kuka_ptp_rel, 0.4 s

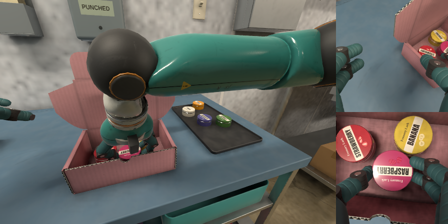R joints 73 33 -72 111 -142 87 -7, 460 -10 39, 46 7 -88, 15 -99 0, 46, tips 0 -32 145, 12 31 146, -12 32 146. L joints 30 68 -21 125 -119 43 -78, 499 196 158, 62 -54 -57, -65 -76 0, 79, tips 0 49 145, 12 -48 147, -12 -48 147. Torso joints 462. Base. Head -17 25. Camera 195 -27 262, 87 -26 -42, -29 -96 0

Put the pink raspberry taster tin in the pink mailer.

R: PTP_REL {A1 -0.50, A2 -0.25, A3 -0.55, A4 -0.56, A5 -0.76, A6 -0.65, A7 0.08}
R: GRIP(31.7)
R: SET_thumb({thumb_x 0.0, thumb_y -1.5, thumb_z 0.5})
R: SET_index({index_x 0.0, index_y 1.6, index_z 0.4})
R: SET_middle({middle_x 0.0, middle_y 1.2, middle_z 0.0})
